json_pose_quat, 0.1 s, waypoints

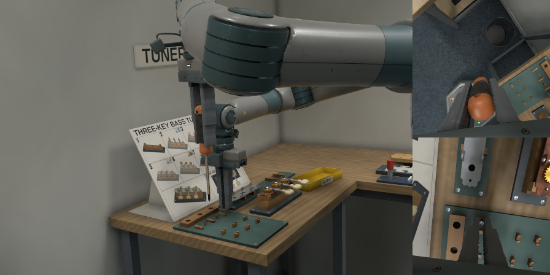R 622 29 37, 0 0 -100, -99 14 0, 8. L 502 350 300, -1 -1 -100, 80 -59 0, 33. Base. Camera 67 1153 475, 47 -86 -19, -88 -46 -6
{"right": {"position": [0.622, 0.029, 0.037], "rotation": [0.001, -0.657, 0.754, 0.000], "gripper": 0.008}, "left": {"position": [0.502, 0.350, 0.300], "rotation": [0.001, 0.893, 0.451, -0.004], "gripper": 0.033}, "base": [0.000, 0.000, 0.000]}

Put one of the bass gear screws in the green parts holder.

{"right": {"position": [0.621, 0.029, 0.037], "rotation": [-0.004, -0.657, 0.754, -0.004], "gripper": 0.000}, "left": {"rotation": [-0.001, 0.895, 0.447, -0.002], "gripper": 0.023}, "base": [0.000, -0.001, -0.001]}
